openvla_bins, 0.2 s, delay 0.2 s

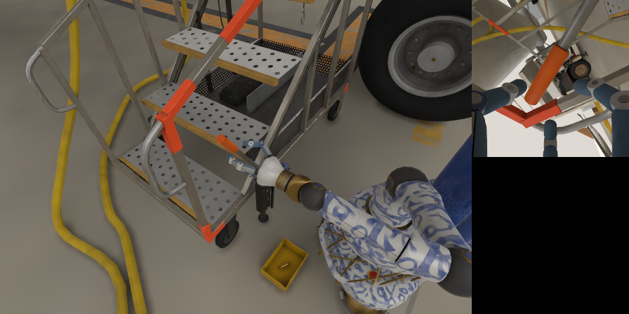R 12 -5 806, -77 -43 47, -51 86 -5, 66, tips 0 -41 146, 35 20 146, -35 20 147. Camera 1483, -8 -67 -74

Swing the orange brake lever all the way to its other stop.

114 119 138 128 128 128 115 128 129 128 127 128 128 129 127 128
